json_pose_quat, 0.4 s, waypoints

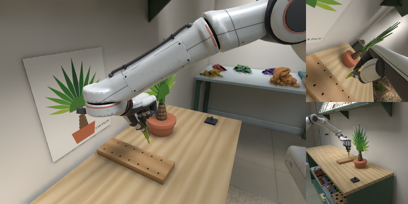R 686 -84 952, -18 -33 -93, 0 -94 33, 0, tips 22 57 176, 23 77 178, 9 64 90, -14 61 79, -31 59 72. Base. Camera 490 480 1315, 24 -88 -40, -96 -26 -1
{"arm": {"position": [0.686, -0.084, 0.952], "rotation": [0.167, 0.982, -0.015, -0.091], "gripper": 0.000, "thumb": [0.022, 0.057, 0.176], "index": [0.023, 0.077, 0.178], "middle": [0.009, 0.064, 0.090], "ring": [-0.014, 0.061, 0.079], "little": [-0.031, 0.059, 0.072]}, "base": [0.000, 0.000, 0.000]}

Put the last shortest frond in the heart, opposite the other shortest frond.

{"arm": {"position": [0.686, -0.090, 0.975], "rotation": [0.267, 0.934, 0.150, -0.183], "thumb": [0.023, 0.074, 0.170], "index": [0.026, 0.060, 0.171], "middle": [0.009, 0.063, 0.090], "little": [-0.030, 0.059, 0.073]}}
